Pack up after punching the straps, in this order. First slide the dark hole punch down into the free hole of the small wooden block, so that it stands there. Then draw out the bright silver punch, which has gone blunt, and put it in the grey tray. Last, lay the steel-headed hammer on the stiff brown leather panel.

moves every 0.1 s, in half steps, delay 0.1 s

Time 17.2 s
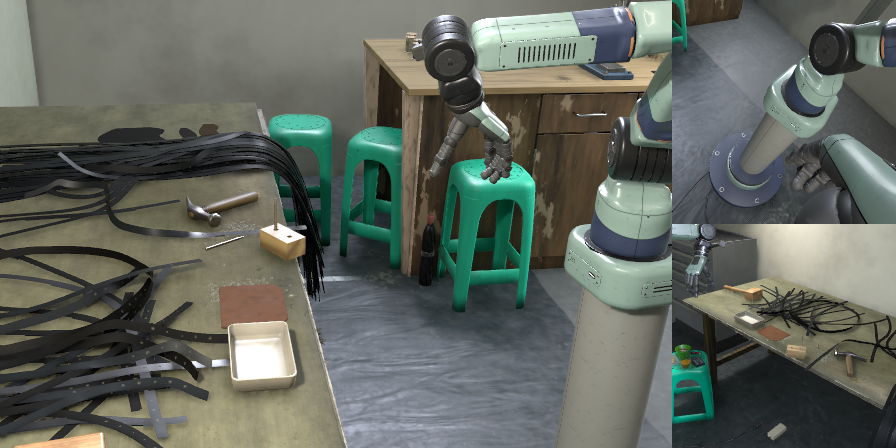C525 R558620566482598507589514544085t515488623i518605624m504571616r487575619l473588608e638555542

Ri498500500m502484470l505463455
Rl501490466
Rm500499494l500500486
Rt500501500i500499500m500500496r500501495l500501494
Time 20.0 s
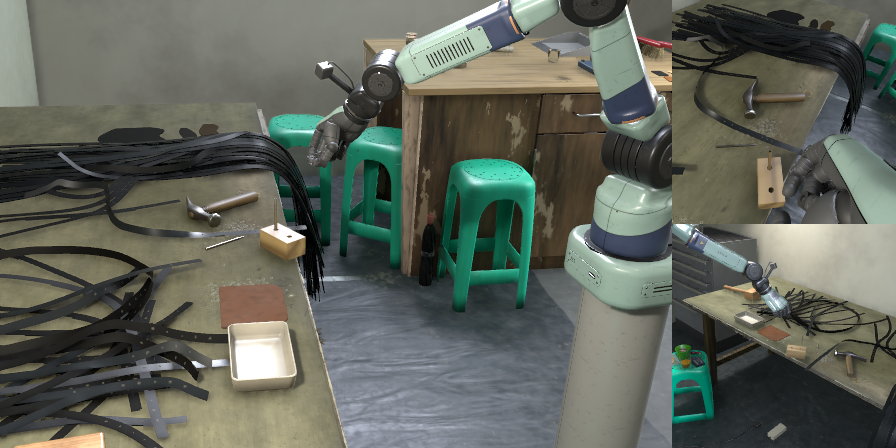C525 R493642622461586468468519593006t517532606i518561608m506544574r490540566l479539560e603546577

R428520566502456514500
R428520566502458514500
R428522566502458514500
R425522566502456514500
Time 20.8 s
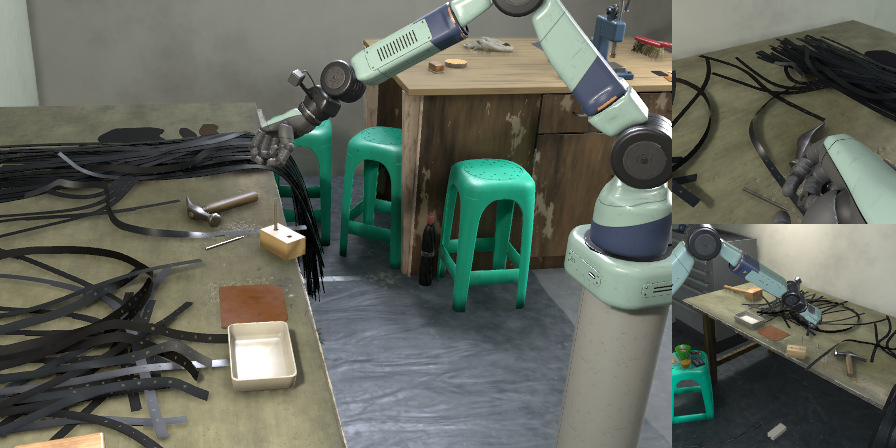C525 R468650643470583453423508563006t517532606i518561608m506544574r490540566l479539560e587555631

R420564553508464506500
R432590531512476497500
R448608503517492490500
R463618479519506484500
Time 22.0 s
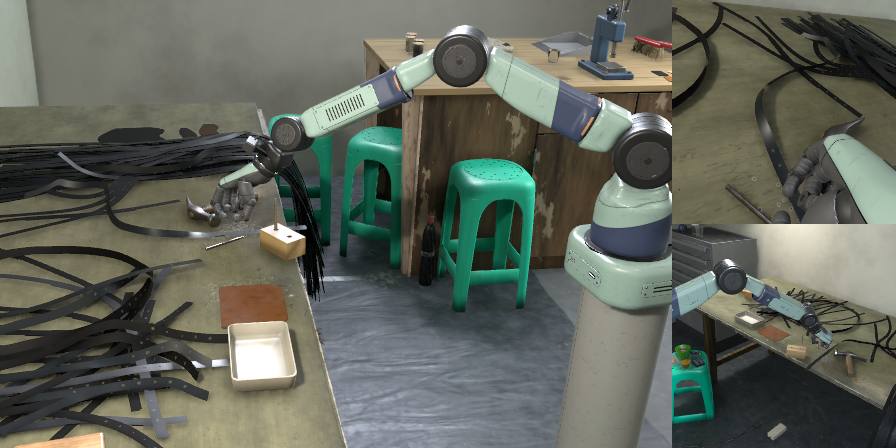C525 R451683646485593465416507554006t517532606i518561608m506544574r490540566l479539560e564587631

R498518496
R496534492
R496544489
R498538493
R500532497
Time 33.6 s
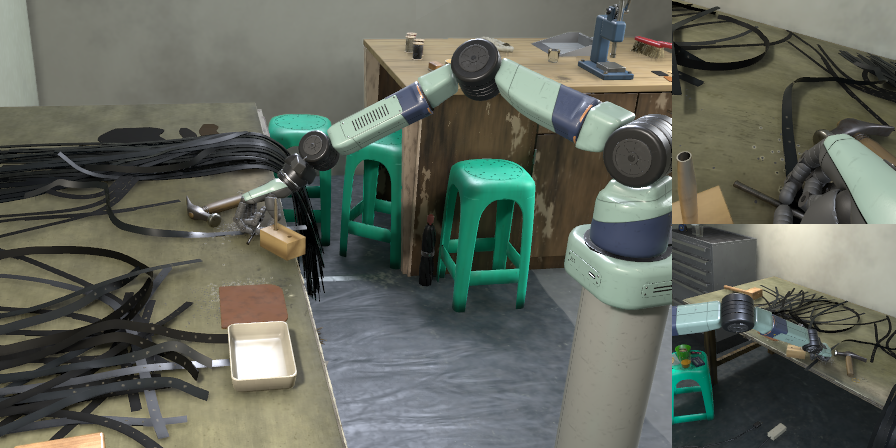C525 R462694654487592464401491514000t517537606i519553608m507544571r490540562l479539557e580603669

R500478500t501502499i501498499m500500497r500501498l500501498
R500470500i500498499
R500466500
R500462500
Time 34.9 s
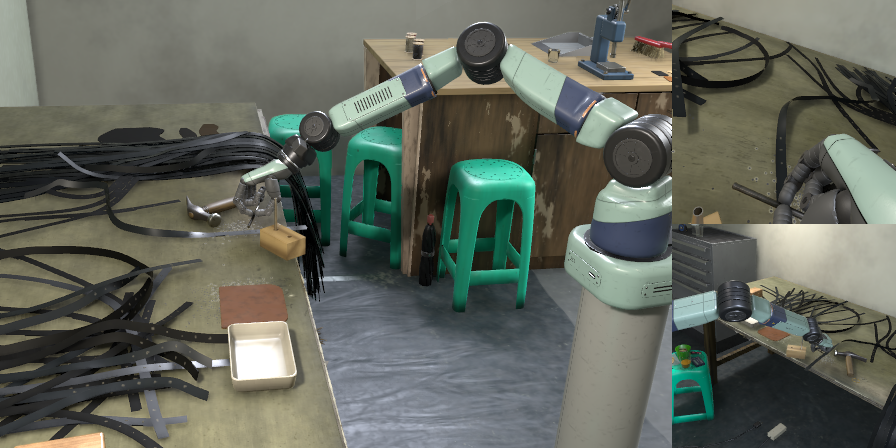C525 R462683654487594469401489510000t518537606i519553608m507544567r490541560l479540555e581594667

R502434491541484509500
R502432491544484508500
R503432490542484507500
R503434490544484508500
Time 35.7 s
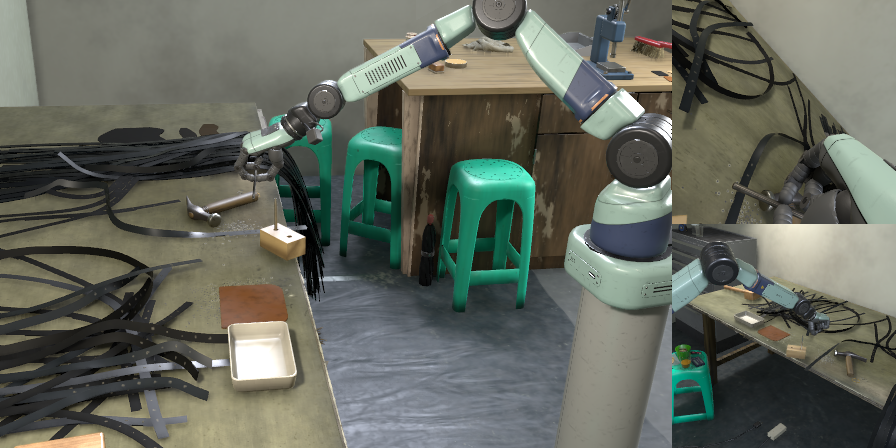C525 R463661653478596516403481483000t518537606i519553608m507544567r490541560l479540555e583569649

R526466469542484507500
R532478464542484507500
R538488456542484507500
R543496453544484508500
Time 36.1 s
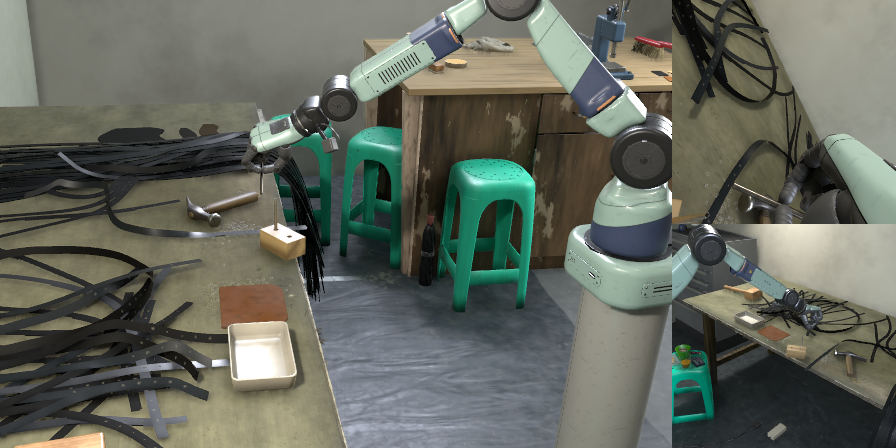C525 R468655648471588537406482469000t518537606i519553608m507544567r490541560l479540555e584558633

R547500451544484508500
R549504449543484510500t501503499i501497498
R547506455543486510500i501496498m500500499r499501499l500501499
R543512457544486508500t500504499m500501498r499501498l500501498
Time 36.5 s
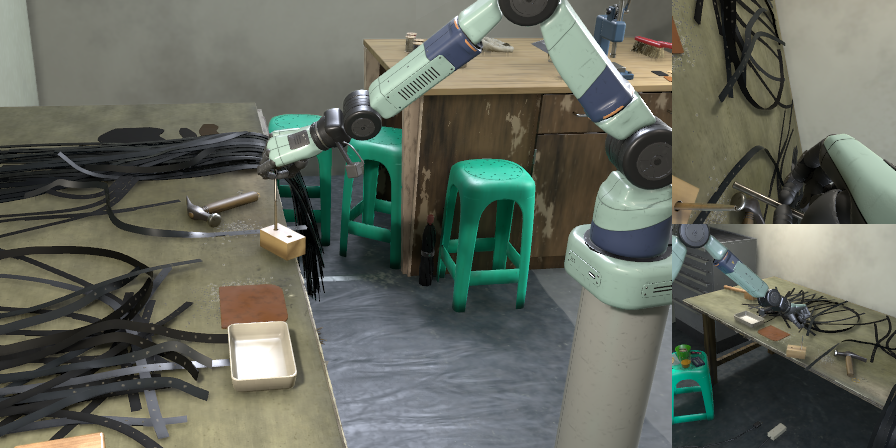C525 R475655640462574555411487456000t518537606i519553608m507544567r490541560l479540555e585553607

R535522464544486508500t500505498m500500497r500501498
R529532472544486508500m500500497r500501498l500500498
R518546483544486508500m500500498r500501498
R510556490541486509500t500504498m500501500r500500499
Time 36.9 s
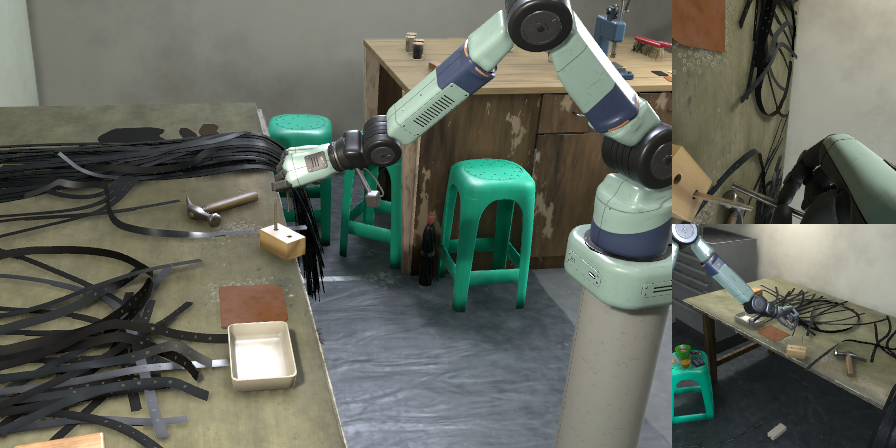C525 R481658635453556568416495446000t518537606i519553608m507544564r490543557l478541552e584558583

R505562496531488506500t500503499i500497498m500500502r500499501l501500501
R501558498520492503500m500500503r500499502l501500502
R502540501512496501500r500499502l501499502
R501522498m499500502r500500502
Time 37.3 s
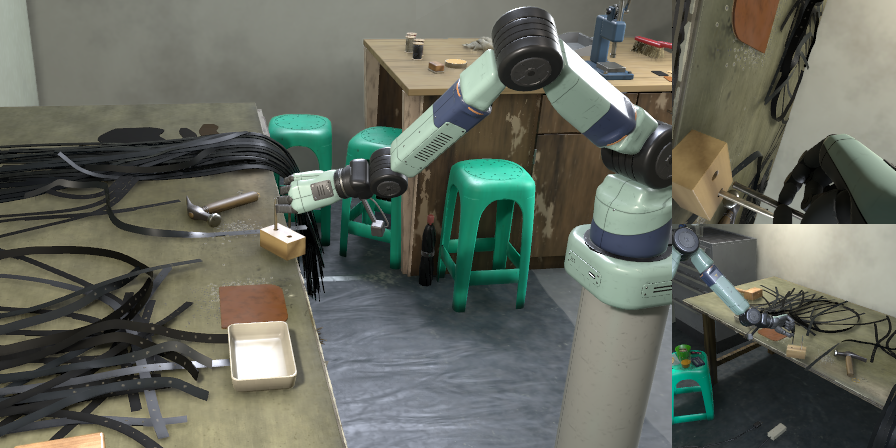C525 R482667634447542574420502441000t518537606i519553608m507544566r490542559l479541553e579571571

hold
R500502500
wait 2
R498506499503500500500
R497512498
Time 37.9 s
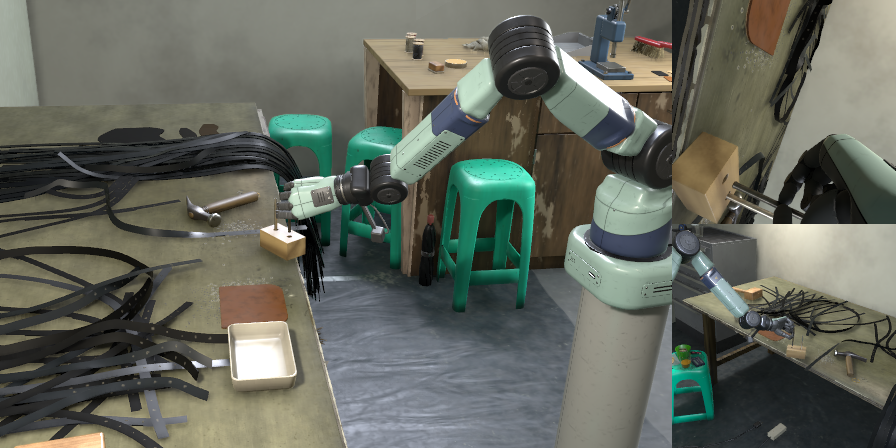C525 R482669634446541574420503440000t518537606i519553608m506544567r490542560l479540554e577574569

R498518496504500498500
R498522499
R500528500
R500534500
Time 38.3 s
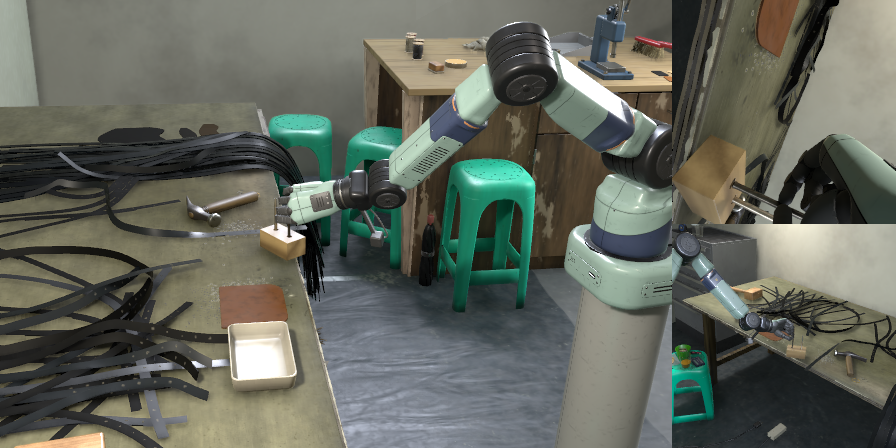C525 R481671634447540575420505440000t518537606i519553608m506544567r490542560l479540554e576576568

R500538500
R500536500
R500526500
hold
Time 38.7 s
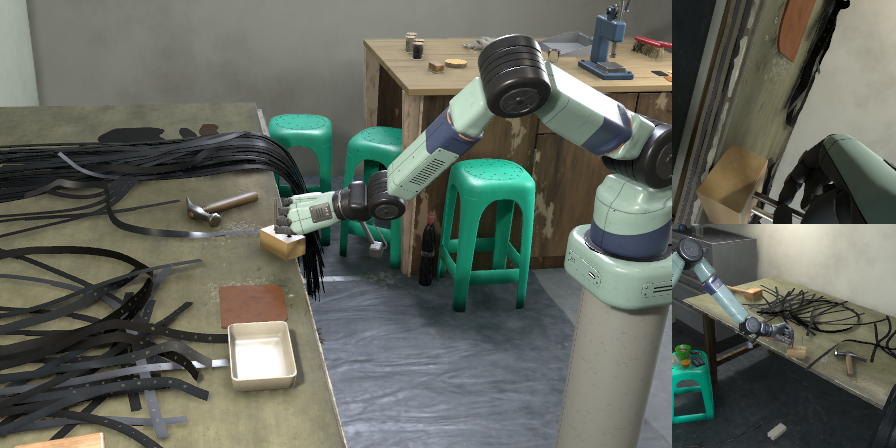C525 R481677634447540575420505440000t518537606i519553608m506544567r490542560l479540554e574581567

hold
hold
Rt500502499i500498499l500500501
R500498500t500501500i500499500l500500501
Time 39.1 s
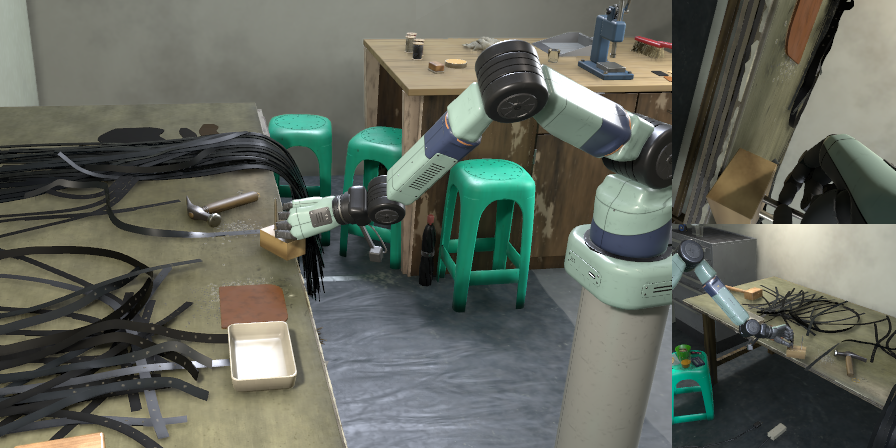C525 R481679634447540575420505440000t518537606i519553608m506544567r490542560l479540554e573583566

R500496500t500499500i500501500l500500499
R501492498t500496500i500503500l500500499
R502476497t500494500i499505500
R506454495500498500500t500496500i499508500m500500502r500500502l500500502
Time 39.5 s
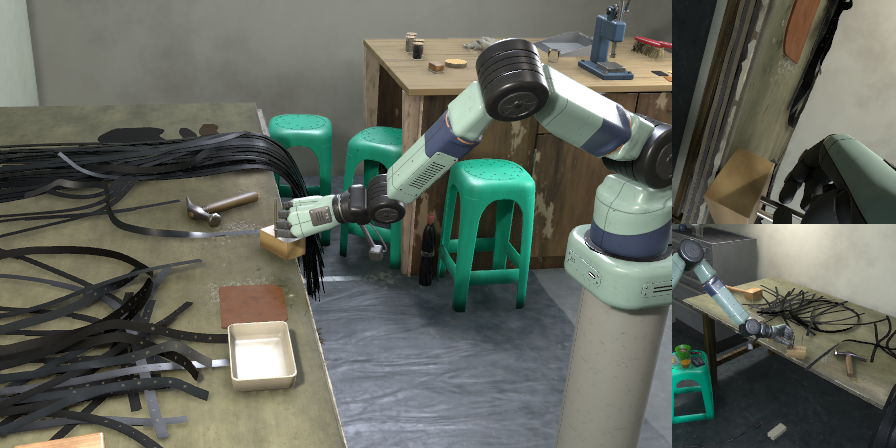C525 R481678633447540575420505440000t518535606i519555608m506544567r490542560l478540554e573582567

R506426495497490500500i499506499r500498503l500500503
R504412501493482500500m500500502r500498503l500500503
R492424517490474497500m500500502r500499503
R480452533488468496500m500500502l500500502
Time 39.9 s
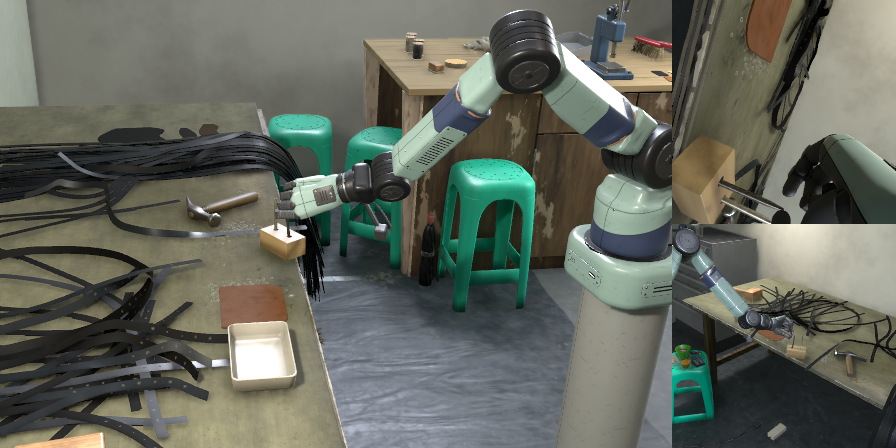C525 R482666633442541570424504435006t517532606i518562608m506544570r490540563l478540557e578572571

R475478539488468496500m500500502r500500502
R478492536490474497500m500500502
R486498522494484498500m500500502
R493500512m500500502l501499501
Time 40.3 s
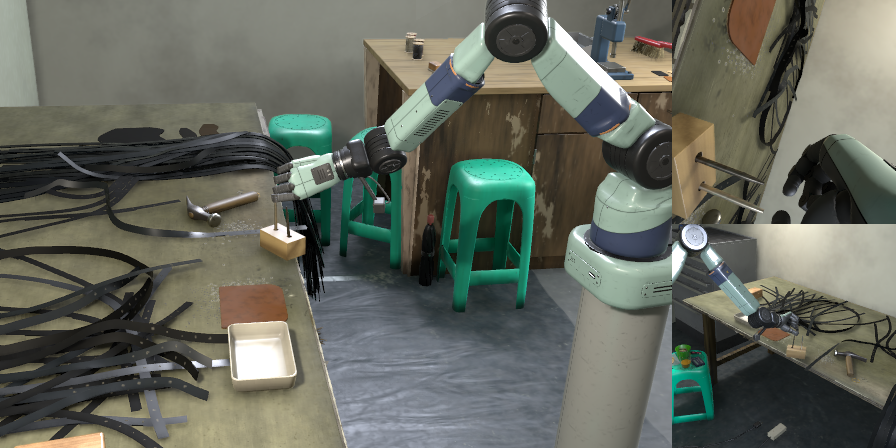C525 R478662638432546557436501423006t517532606i518562608m506544572r490540566l478540559e577563589

Rm500500502
hold
hold
R495512504500494500500
R492524507500488500500
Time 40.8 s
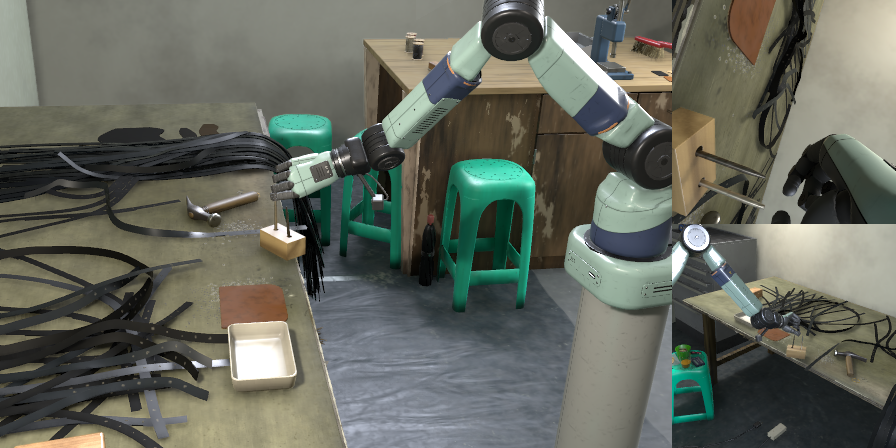C525 R477662639431547555438500422006t517532606i518562608m506544574r490540566l479539559e576563592

R489534512500482500500
R489536512499482502500
R486538512499482502500
R488540509500484500500
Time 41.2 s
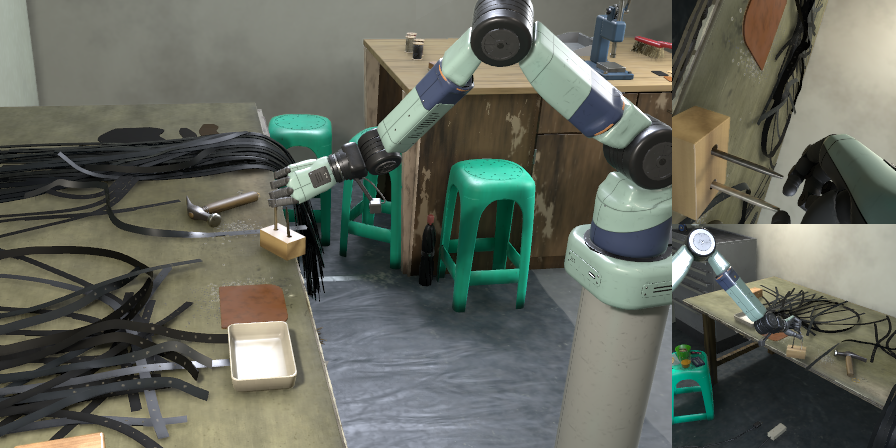C525 R475666640426547549445500417006t517532606i518562608m506544574r490540566l479539559e573567596

R490538507
R494534505
R495524504
hold
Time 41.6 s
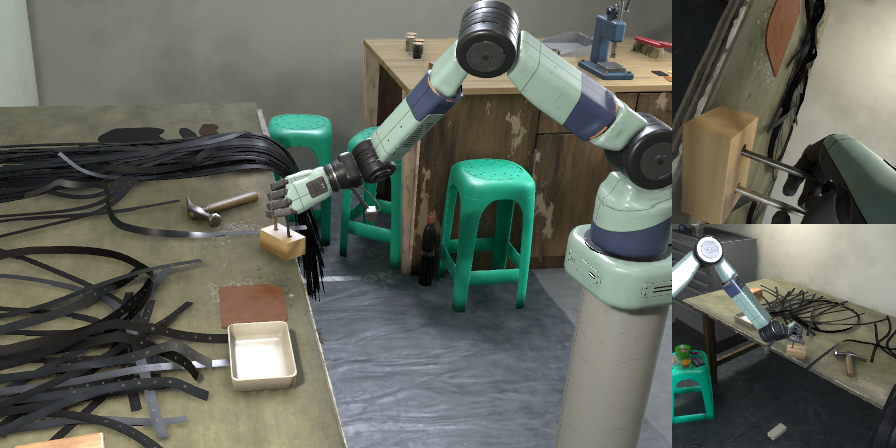C525 R473673641423547544451500413006t517532606i518562608m506544574r490540566l479539559e568573600

hold
R500500500
hold
Rt500505500i501495500
hold
Ri501495500
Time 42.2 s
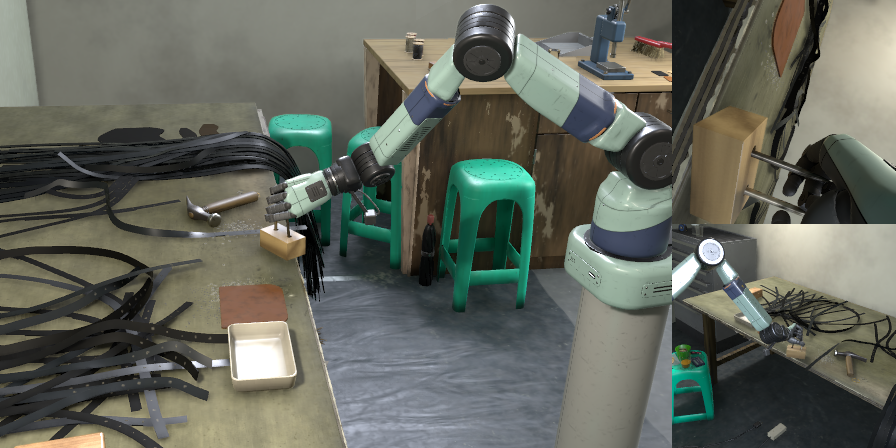C525 R473675642423547544451500413005t518533606i518561608m506544574r490540566l479539559e567575600

Ri500495500
Ri500495500
Rt500497500i500499500
Rt500500498i500499498m500500499
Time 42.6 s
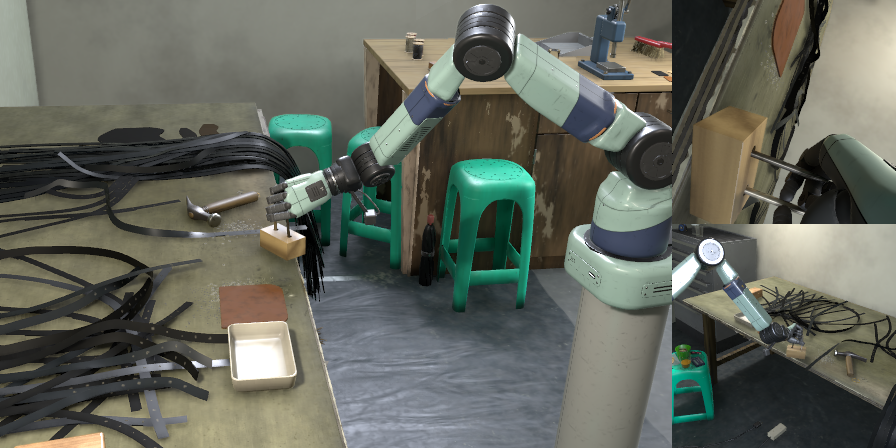C525 R473675642423547544451500413000t517536607i519555608m506544574r490540566l479539559e567575600

Rt501503497i501497497m500500497r500500497l500500497
R500498500t501505498i501495498l501500497
R500484500m500500497r500500497
R500466500t500503499m500500497r500500497l501501498
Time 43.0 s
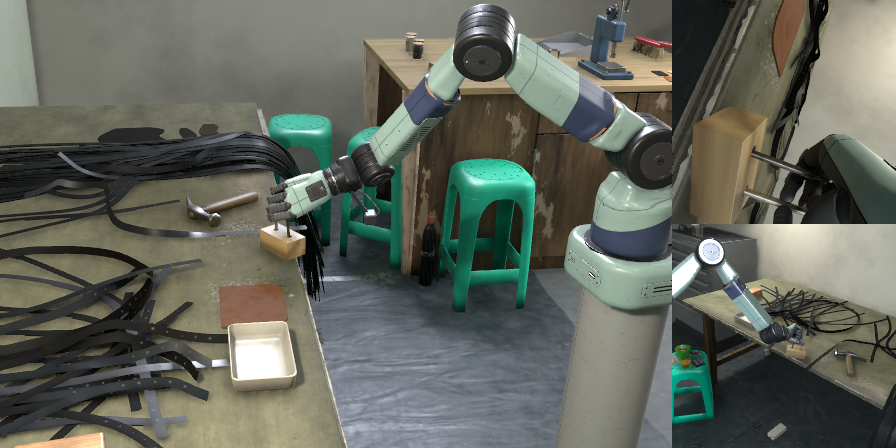C525 R473675642423547544451500413000t518536605i519554607m506544572r490540563l479539557e567575600

R500444500497500500500t500504498m500500497l500500498
R500426500494504498500i501496498m500500497r500500497l500500498e535450494
R498406499486512495500m500500497r500500497l500500498
R499396492476520492500t500503499m500500497l500501498
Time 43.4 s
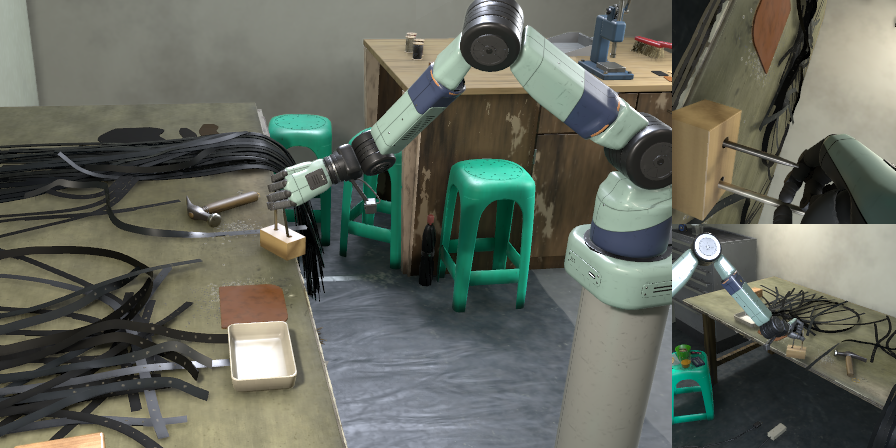C525 R473667642423547544450499413000t518537605i519553607m506544568r490540560l479539555e571569600

R496406475468526489500t500502500i500498499r500501499
R498426453464530488500t500501500r499502500l500501500
R497452430464530488500m500500501
R499472412464530488500t501502499m500500502r500501501l500500501
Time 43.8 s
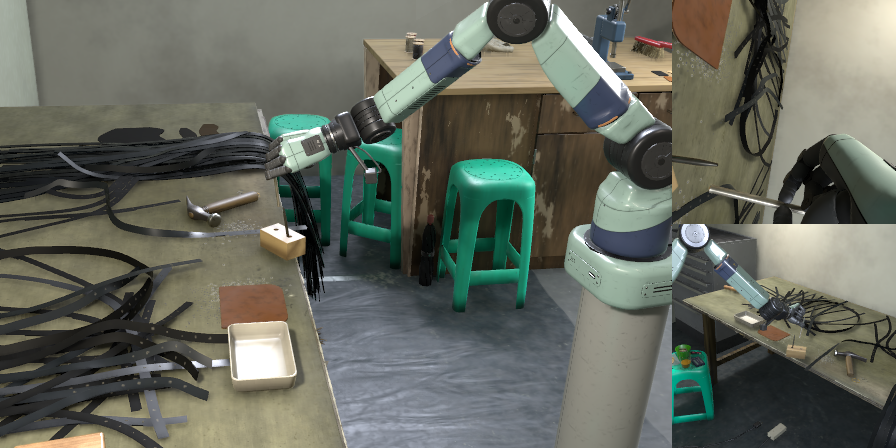C525 R473651638433559545438489422000t517536606i519553607m506544565r490541558l479540553e581557599

R499486399465530486500
R499492392465530486500
R499496392464530488500
R499498392464530488500
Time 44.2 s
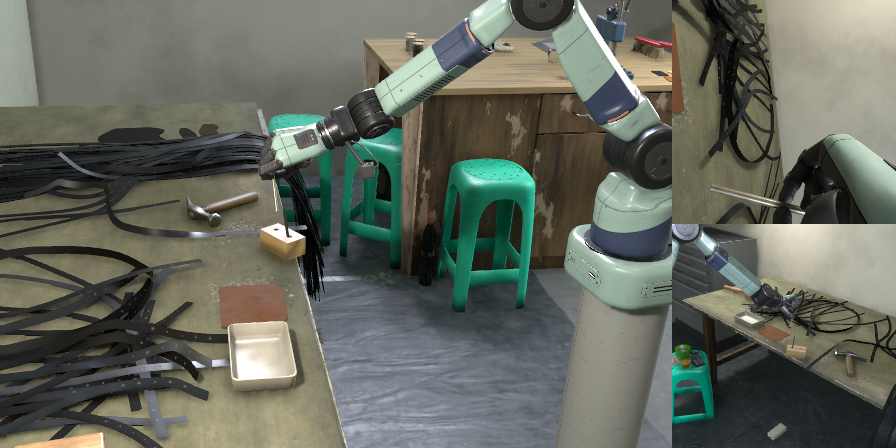C525 R473648622446573542424479438000t518536606i519553607m506544567r490541559l478540554e588551594

R499498392464530488500
R499496392464530488500
R499500392465530486500
R499504392465530486500
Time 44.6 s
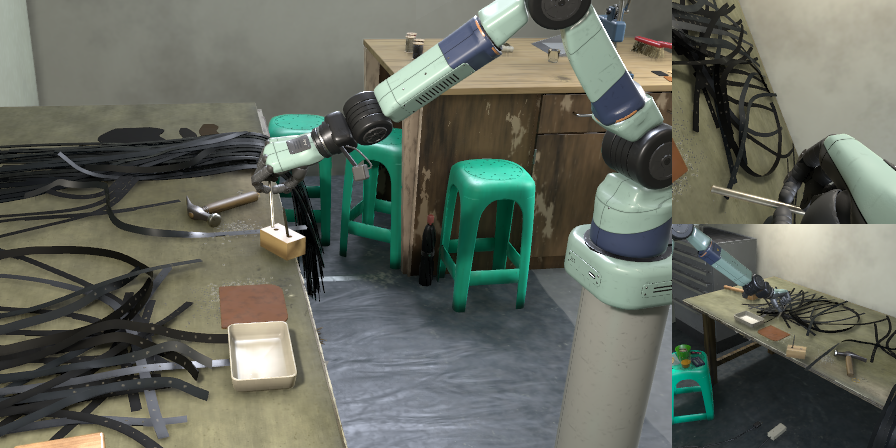C525 R474648602459585533413474458000t518536606i519553607m506544567r490541559l478540554e592550587

R499510392464530488500
R499512392466530489500
R499520392466530489500
R499524392466530489500
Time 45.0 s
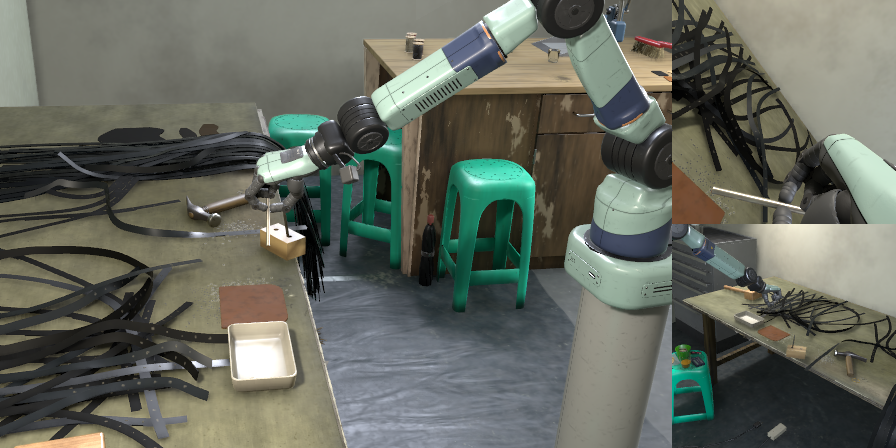C525 R474649583471593520405474481000t518536606i519553607m506544567r490541559l478540554e593552578

R499530392464530488500
R499532392464530488500
R499536392465530486500
R500540390464530488500
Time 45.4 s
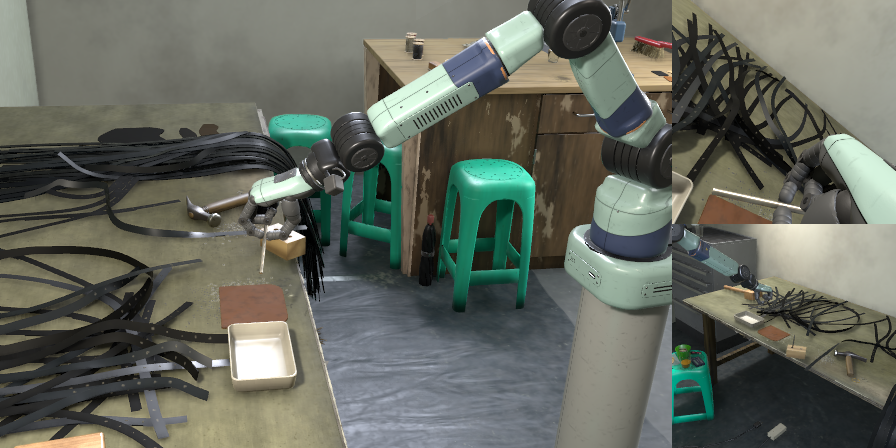C525 R474654566479598506402479501000t518536606i519553607m506544567r490541559l478540554e592558567

R502548391464530488500
R501556396464530488500e484550455
R501576413468526489500e477558460
R500592430472522491500e474564465
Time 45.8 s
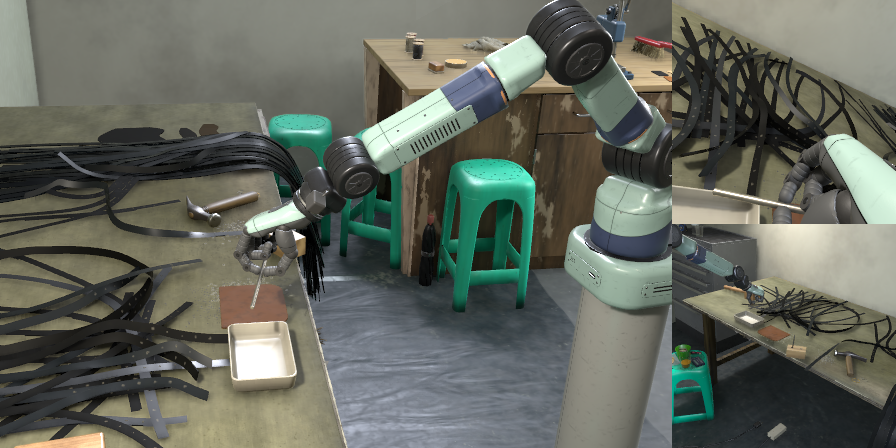C525 R475662544487598486404490525000t518536606i519553607m506544567r490541559l478540554e591566558

R501594453480516493500e474560471
R500578470486512495500e477550480
R500548487
hold
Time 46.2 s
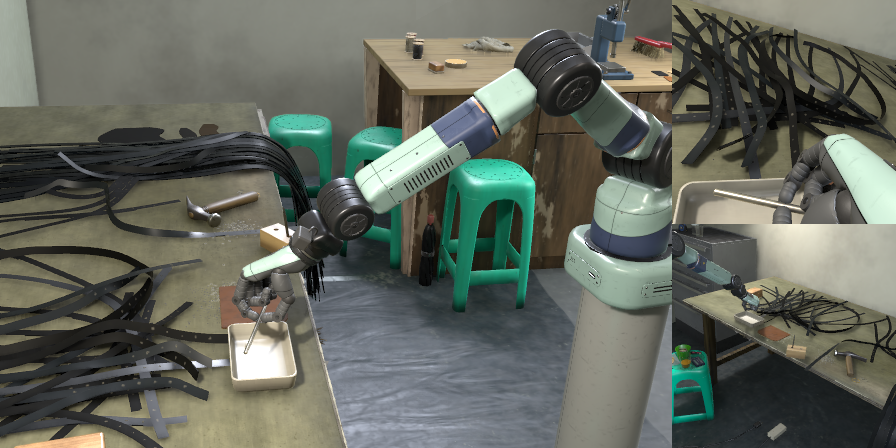C525 R475677533489596474407499536000t518536606i519553607m506544567r490541559l478540554e586576553

hold
Ri500499500m500500501r500500501l501500501
hold
R501502498
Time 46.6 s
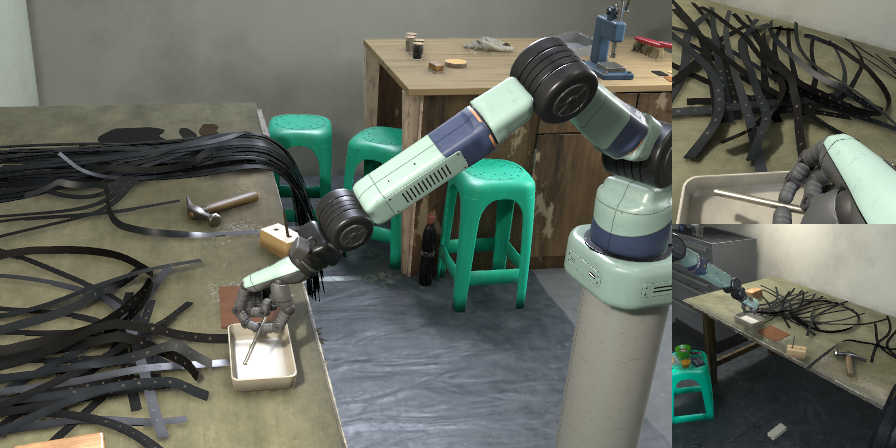C525 R475680533489596473407500538000t518536606i519553608m506544567r490541560l479540554e585578552

R500512493
R502526484
R501536478
R503542480
